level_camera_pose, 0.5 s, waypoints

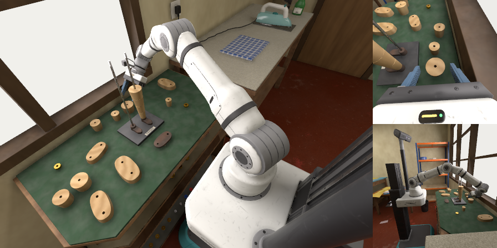R -307 587 717, -42 71 -57, -81 0 59, 77. Base. Camera 1443, -2 75 66, 100 2 0
R423647429458571443419500559077 B500500500

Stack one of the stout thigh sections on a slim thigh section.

R419659424458571443419500559054
